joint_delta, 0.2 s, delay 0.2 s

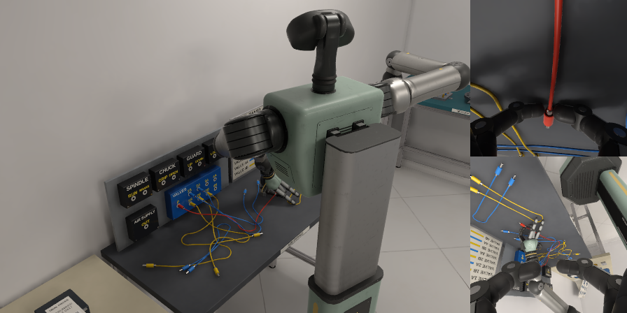R joints 67 102 -69 100 -82 39 -81, 344 -496 333, 8 57 -82, -99 14 0, 16, tips 0 -18 129, 23 101 130, 0 16 131, -23 102 129. L joints 61 -12 -108 45 -40 -6 -9, 520 -205 2, 12 -38 -92, 90 43 -6, 8, tips 0 14 128, 23 -104 127, 0 -12 130, -23 -102 130. Torso joints 874. Base. Camera -783 778 1077, 76 -45 -47, -52 -85 -2

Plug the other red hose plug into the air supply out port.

R500500501499499500500500t500499500i500502499m500500500r500500500 L498500497500503497499492t500497500i500503503m500506499r500500500 B500500500
